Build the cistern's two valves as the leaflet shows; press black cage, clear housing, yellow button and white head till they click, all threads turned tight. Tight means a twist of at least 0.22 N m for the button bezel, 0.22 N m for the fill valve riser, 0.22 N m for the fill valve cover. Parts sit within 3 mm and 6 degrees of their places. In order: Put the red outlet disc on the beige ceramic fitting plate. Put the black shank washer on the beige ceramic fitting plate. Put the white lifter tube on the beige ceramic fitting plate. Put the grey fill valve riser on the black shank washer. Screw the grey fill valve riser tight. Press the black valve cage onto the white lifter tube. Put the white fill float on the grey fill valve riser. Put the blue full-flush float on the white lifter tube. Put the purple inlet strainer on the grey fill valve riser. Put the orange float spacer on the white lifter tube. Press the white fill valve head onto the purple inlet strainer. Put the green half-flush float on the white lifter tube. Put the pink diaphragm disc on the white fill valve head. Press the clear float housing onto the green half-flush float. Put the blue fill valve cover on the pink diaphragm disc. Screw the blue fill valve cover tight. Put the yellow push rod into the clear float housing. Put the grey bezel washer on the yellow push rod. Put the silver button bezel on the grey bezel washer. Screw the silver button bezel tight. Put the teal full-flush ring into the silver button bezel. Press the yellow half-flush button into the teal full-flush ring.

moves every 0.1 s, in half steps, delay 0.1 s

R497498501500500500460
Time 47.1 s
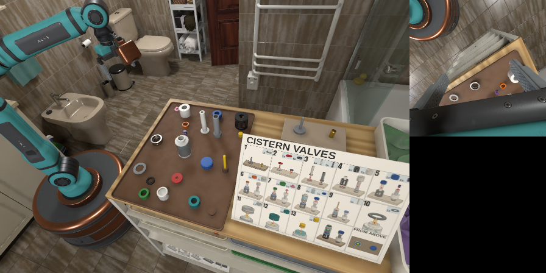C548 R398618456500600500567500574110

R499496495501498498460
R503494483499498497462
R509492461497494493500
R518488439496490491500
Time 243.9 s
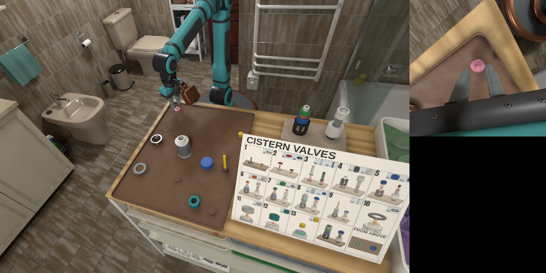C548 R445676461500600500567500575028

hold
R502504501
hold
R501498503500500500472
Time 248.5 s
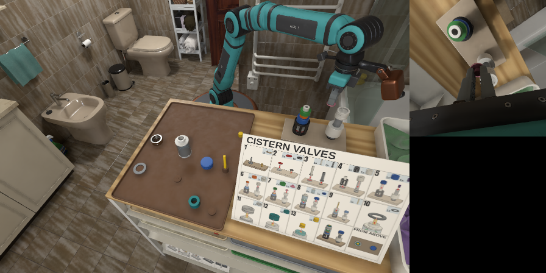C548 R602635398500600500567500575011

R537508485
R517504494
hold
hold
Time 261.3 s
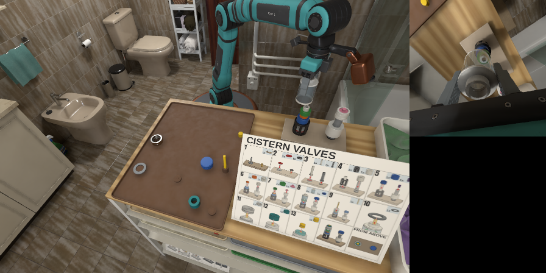C548 R579626406500600500566500575056

R510580503
R499560502
R496540502
hold
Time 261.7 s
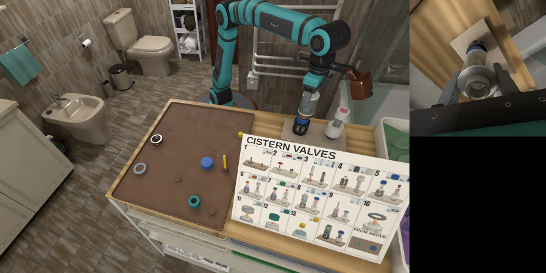C548 R581640406500600500566500575056

hold
hold
R497498501
hold
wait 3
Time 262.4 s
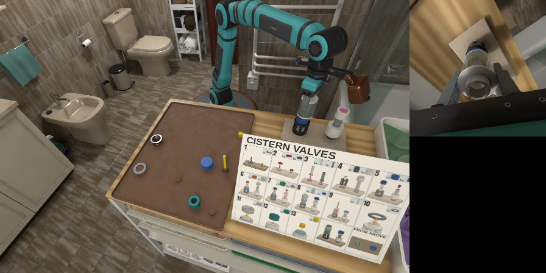C548 R581641406500600500566500575056

R495496501
hold
hold
R496498502
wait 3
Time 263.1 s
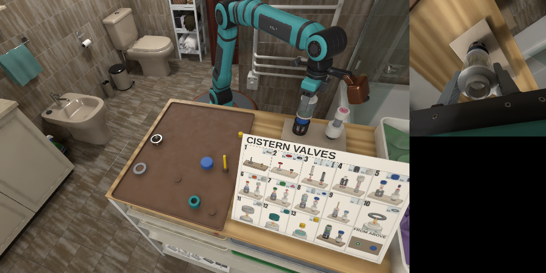C548 R580642406500600500566500575056

R499498502
R499502502
R500506504
R498510503
R498510503
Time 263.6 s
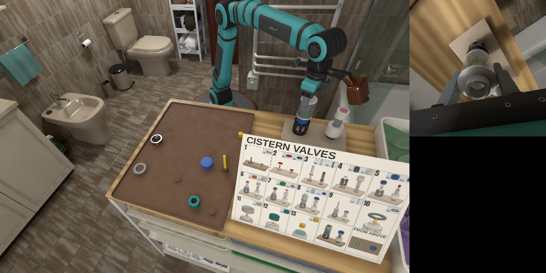C548 R581643406500600500566500575056

R497508501
R499508502
R499508502
R499510502
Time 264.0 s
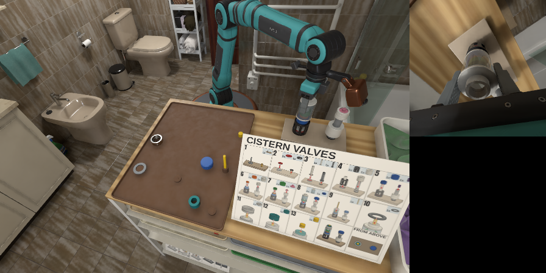C548 R581645406500600500566500575056

R497510501
R496510502
R496508502
R498508503
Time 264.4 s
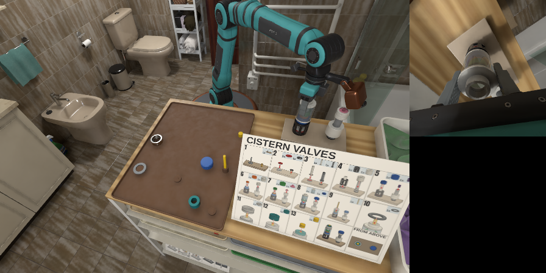C548 R580647406500600500566500575056

R499508502
R499508502
hold
hold
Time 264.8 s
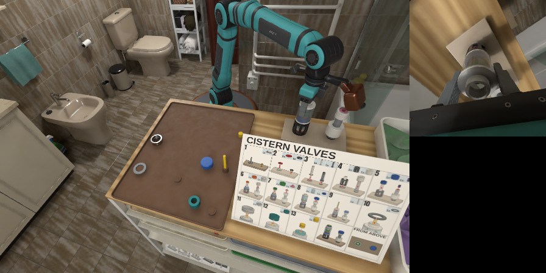C548 R581649406500600500566500575056

hold
R497504501
R497510501
R497514501
R499514502
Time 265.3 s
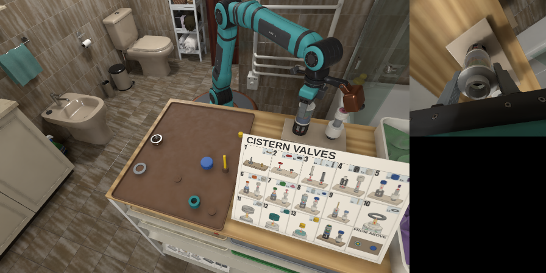C548 R580650406500600500566500575056

R500518500
R500522500
R500524500
R500520500
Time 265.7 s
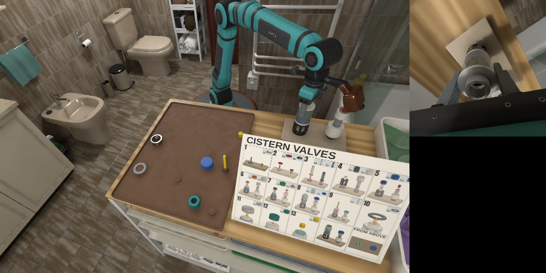C548 R580650406500600500566500575056

R500516500
R499510502
R499506502
R498502503
R498500503
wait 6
R499496502
hold
hold
hold
R498498503500500500510
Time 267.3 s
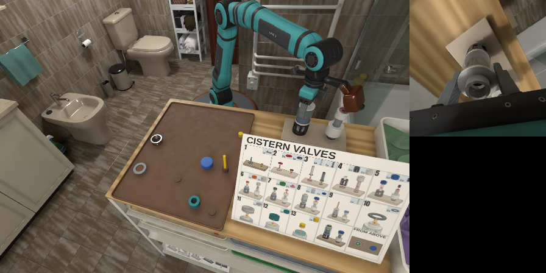C548 R580650406500600500566500575056

hold
hold
R497496501
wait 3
R499488502
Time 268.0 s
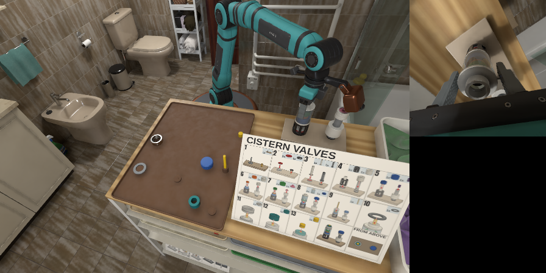C548 R580650406500600500566500575066

R498474503
R496448502
R491422499
R475402495500494500500
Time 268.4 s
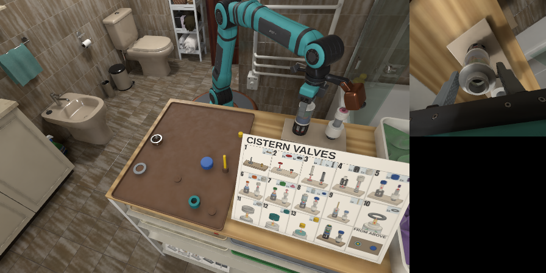C548 R580645406500600500566500575066

R456396488500488500500
R426406479500478500500
R403424472500472500500
R382452467500464500500
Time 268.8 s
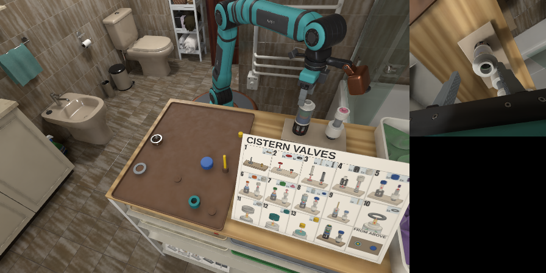C548 R573629404500600500560500580066

R373474463500462500500
R367494462500460500500
R367508462499460502500
R368520460499460502500
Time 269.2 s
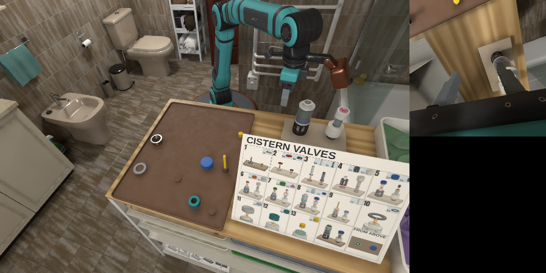C548 R552625397501600500541499591066

R369528461499462502500
R371538462499462502500
R373544463499464502500
R377550464499464502500
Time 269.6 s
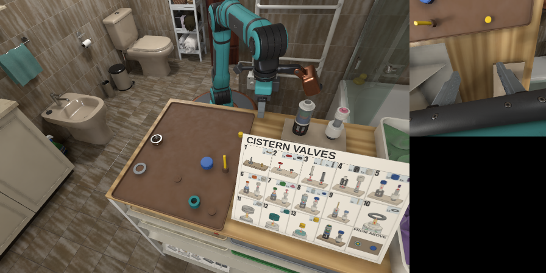C548 R530630390501600500518500598066

R380554463500464500500
R382560464500464500500
R383566465499464502500
R388572468501466503500
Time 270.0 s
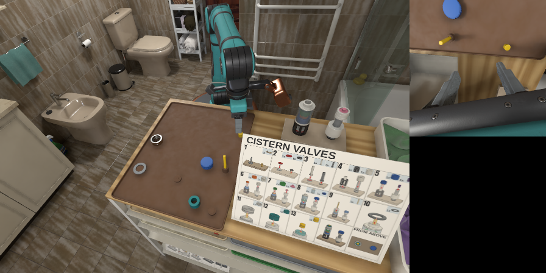C548 R512638383501600500499500600066

R393576469499468502500
R401582471499470502500
R410588474499474502500
R430584481499480502500
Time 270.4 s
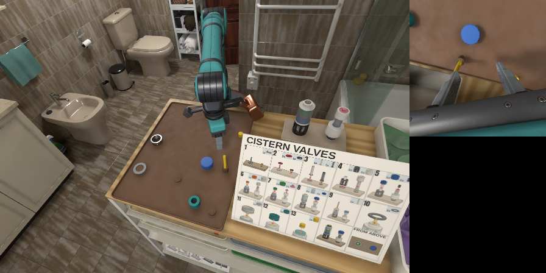C548 R491654377501600500477500597066

R450576486500486500500
R474558494500492500500
R488540497
R497520501499498502500
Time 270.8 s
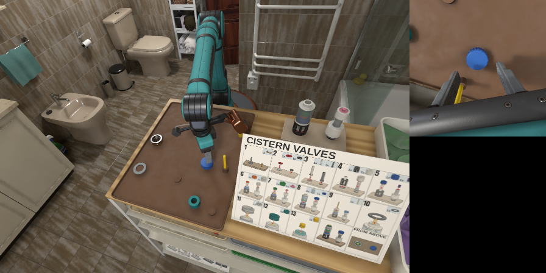C548 R483666374501600500469500595066

hold
hold
hold
hold
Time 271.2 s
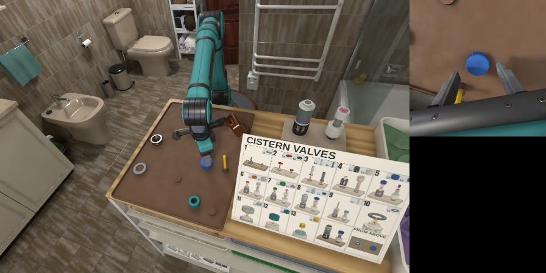C548 R482668374500600500469500595066

hold
R503496502
R505496503
hold
hold
R502498501
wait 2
R502506501
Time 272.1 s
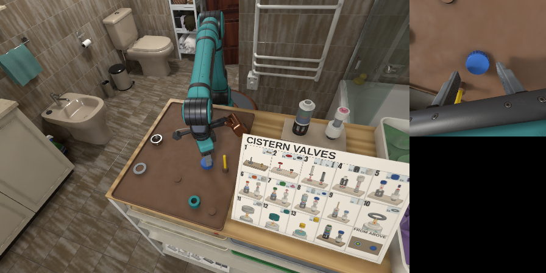C548 R483668374500600500469500595066

R501516503
R501532503
R501542503
R501546503
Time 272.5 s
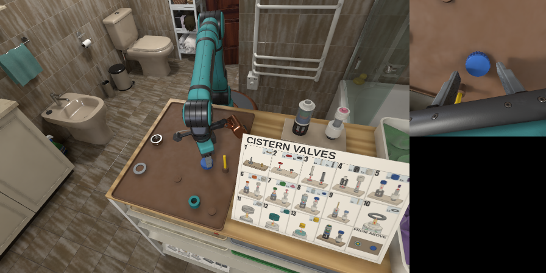C548 R483672374500600500469500595066

R502542501
R502530501
R502518504
hold
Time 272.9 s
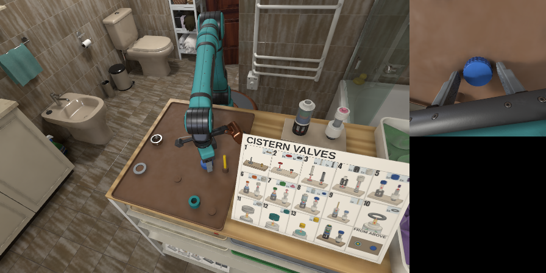C548 R483679374500600500469500595066

R501500503
hold
R502498501500500500472
hold
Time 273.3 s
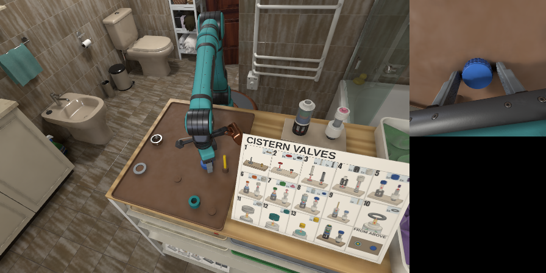C548 R483680374500600500469500595066

hold
hold
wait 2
R501486503
R501472503
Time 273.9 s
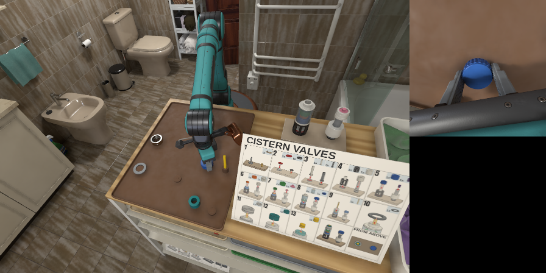C548 R483680374500600500469500595049

R502452504
R510438506500496500500
R531428518500490500500
R554422530500482500500
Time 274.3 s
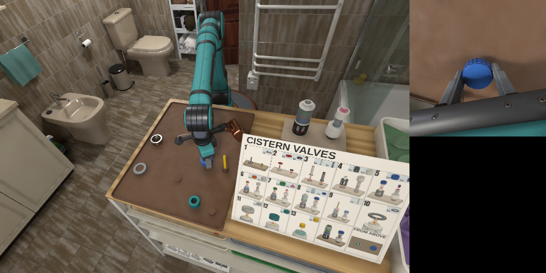C548 R484672375500600500468500595049

R578422545500474500500
R595424552500468500500
R606430556500464500500
R612434558500464500500
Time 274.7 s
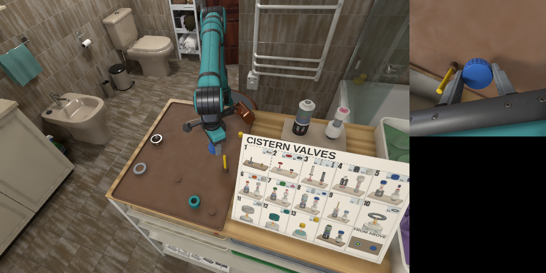C548 R496660382500600500454500589049

R613438556500464500500
R615442553500462500500
R617446549501462498500
R618448545501462498500
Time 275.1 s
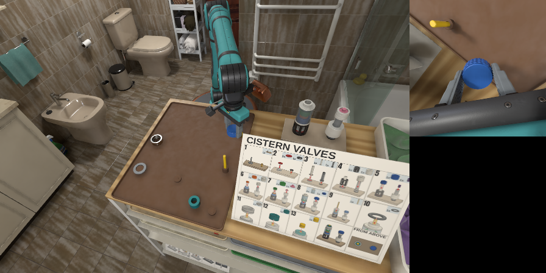C548 R516650391499600499435500576049

R620450541501462498500
R621452535500460500500
R622454529500460500500
R624456523501460498500
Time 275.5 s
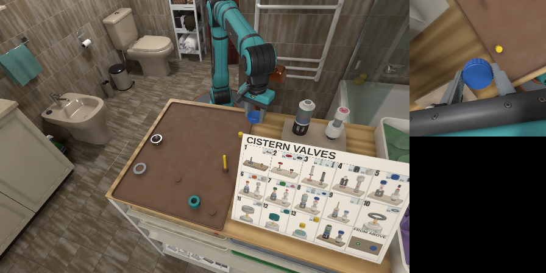C548 R536642398500600499420500559049

R625458517501460498500
R627460511501460498500
R630464505500460500500
R630468501500460500500
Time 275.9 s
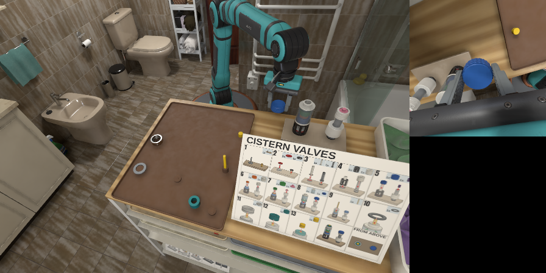C548 R557635401500600500408500539049

R630470496500460500500
R632474490501458498500
R632478486501458498500
R634486482501458498500
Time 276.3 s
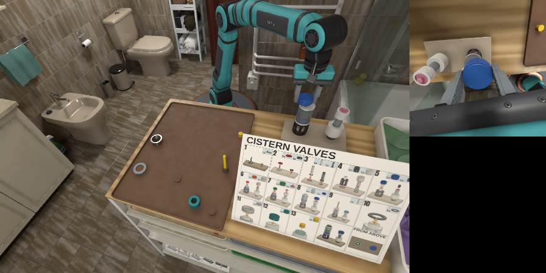C548 R580630400499600500401499515049

R629498479500462500500
R619510480498464499500
R594526484498472499500
R567538489499478497500
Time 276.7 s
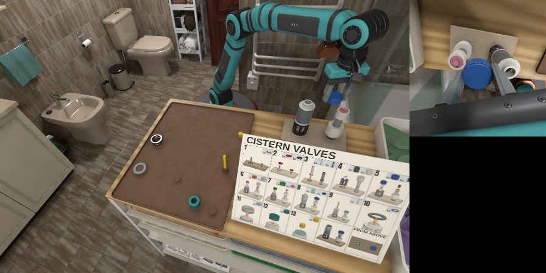C548 R602630396499600500400499493049

R536538494
R515532498
R502518501
hold
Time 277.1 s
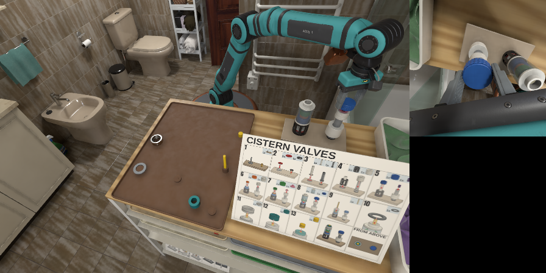C548 R609637395500600500401500485049

hold
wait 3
R495496501
hold
hold
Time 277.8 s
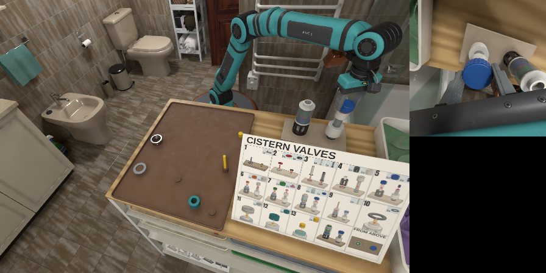C548 R609638395500600500401500485049

R496498502
hold
hold
hold
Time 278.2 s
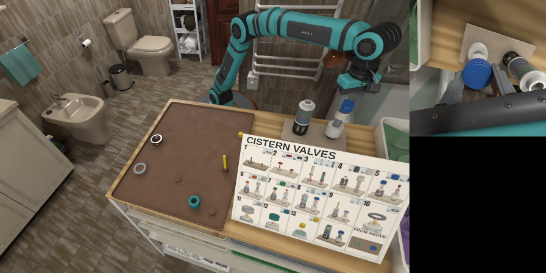C548 R608638395500600500401500486049

hold
R497500501
R496504502
R496508502
R498508503
R499506502
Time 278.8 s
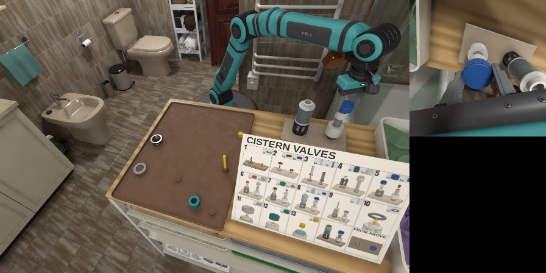C548 R608639395500600500401500486049

R499504502
R499502502
R499500502
hold
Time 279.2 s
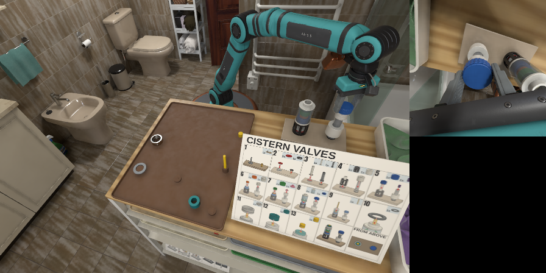C548 R608640395500600500401500486049

R498498503
hold
R495498504
R495498501
hold
